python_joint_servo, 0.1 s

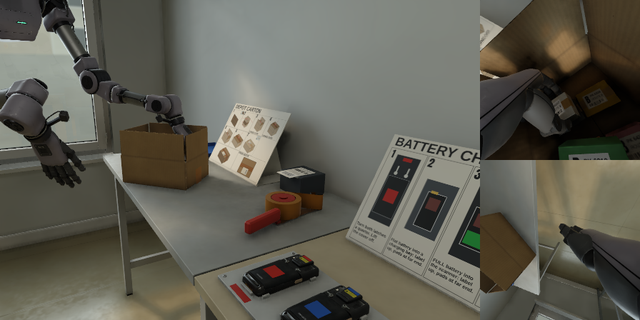R joints 17 2 82 48 -108 77, 443 -109 192, -36 92 -14, 13 -10 -99, 30, tips 56 104 74, 30 143 97, 5 154 102, -20 144 97, -44 122 85. L joints 26 2 54 4 -58 1, 570 286 75, -25 -5 -97, -97 -4 25, 45, tips 15 -17 124, 23 -76 125, 5 -77 125, -12 -42 56, -28 -40 51. Torso joints 646. Base. Camera 1283 -845 434, -36 89 -26, 93 38 1
right.servo_j([0.295, 0.041, 1.428, 0.836, -1.893, 1.342])
right.gripper.move(0.030)
right.move_thumb(0.056, 0.104, 0.074)
right.move_index(0.030, 0.143, 0.097)
right.move_middle(0.005, 0.154, 0.102)
right.move_ring(-0.020, 0.144, 0.097)
right.move_little(-0.044, 0.122, 0.085)
left.servo_j([0.457, 0.038, 0.946, 0.062, -1.013, 0.025])
left.gripper.move(0.045)
left.move_thumb(0.015, -0.017, 0.124)
left.move_index(0.023, -0.076, 0.125)
left.move_middle(0.005, -0.077, 0.125)
left.move_ring(-0.012, -0.042, 0.056)
left.move_little(-0.028, -0.040, 0.051)
torso.move(0.646)
base.move(0.000, 0.000, 0.000)

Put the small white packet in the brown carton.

right.move_index(0.030, 0.143, 0.096)
left.servo_j([0.455, 0.037, 0.950, 0.060, -1.012, 0.027])
left.gripper.move(0.030)
left.move_thumb(0.016, -0.025, 0.123)
left.move_index(0.023, -0.072, 0.124)
left.move_middle(0.005, -0.073, 0.124)
left.move_ring(-0.012, -0.043, 0.056)
left.move_little(-0.028, -0.041, 0.051)
